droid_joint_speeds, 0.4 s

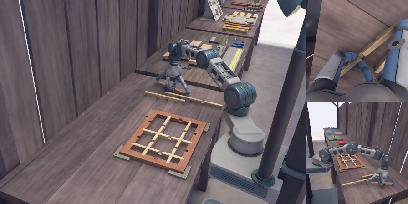R joints 53 -27 62 43 0 76 -107, 638 -371 23, 0 0 -100, 16 99 0, 11, tips 0 -13 158, 124 0 138, 0 17 158, -124 0 138. Torso joints 536. Base. Camera -117 1122 876, 44 -74 -50, -85 -53 4

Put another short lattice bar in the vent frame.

[0.11, -0.17, -0.18, 0.01, 0.00, 0.17, 0.03, 1.00, 0.000, 0.043, -0.032, -0.017, 0.000, 0.015, 0.000, -0.070, -0.049, 0.018, 0.000, 0.016, 0.002, 0.000, 0.000, 0.000]
